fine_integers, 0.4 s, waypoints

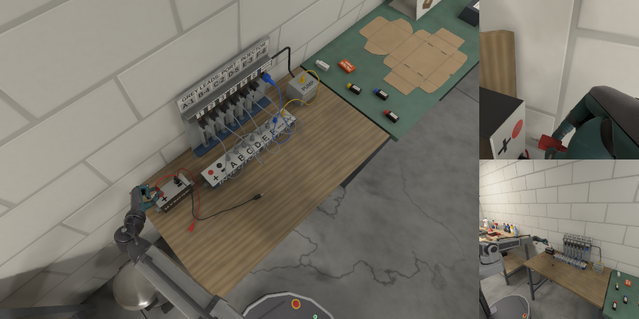R 833 153 932, 25 -82 -51, 96 29 1, 0, tips 15 35 121, 16 59 122, 7 33 70, -8 29 64, -17 31 57. Base. Camera 362 40 1949, 38 -20 -90, -50 -87 -2
83258,15344,93198,13191,17651,-7364,0,1461,3547,12130,1615,5856,12152,666,3280,7012,-793,2863,6413,-1717,3100,5650,0,0,0

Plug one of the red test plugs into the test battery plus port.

83348,15436,92662,13199,17696,-7371,59,1825,4392,11863,1715,5256,11952,665,3283,7060,-814,2847,6303,-1667,3102,5724,5,4,1
